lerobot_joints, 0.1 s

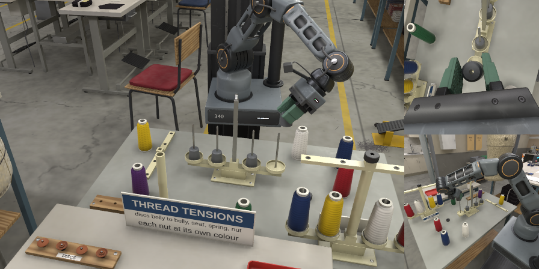R joints -35 32 84 -41 85 -58, 514 171 1028, 18 -68 -71, -96 -26 0, 34. Torso joints 462. Camera 1496 58 1566, -84 -11 -53, -12 99 -2
{"j1.pos": -35.4, "j2.pos": 31.7, "j3.pos": 83.6, "j4.pos": -41.4, "j5.pos": 85.2, "j6.pos": -58.5, "grip.pos": 36, "t1.pos": 462.2}

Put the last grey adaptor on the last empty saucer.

{"j1.pos": -35.8, "j2.pos": 33.8, "j3.pos": 82.9, "j4.pos": -41.8, "j5.pos": 83.9, "j6.pos": -58.0, "grip.pos": 32, "t1.pos": 462.2}
